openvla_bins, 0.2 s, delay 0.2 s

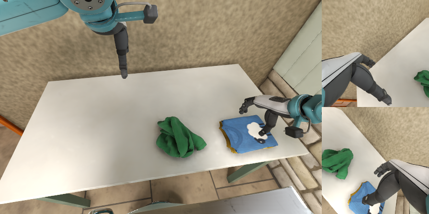R 306 47 487, 0 62 78, -31 -74 59, 76, tips 15 1 124, 21 92 125, 4 93 125. L -100 -129 399, 0 62 78, 15 77 -61, 96, tips 15 12 123, 21 -106 124, 4 -106 125. Base. Head -9 52. Camera 1462, 0 -62 -78

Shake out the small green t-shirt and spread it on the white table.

113 137 145 128 108 104 135 128 128 128 128 126 128 128 127 128 128 128 128 128 128 128 255 128 128 128 128 128 128 128 128 128 128 128 128 128 128
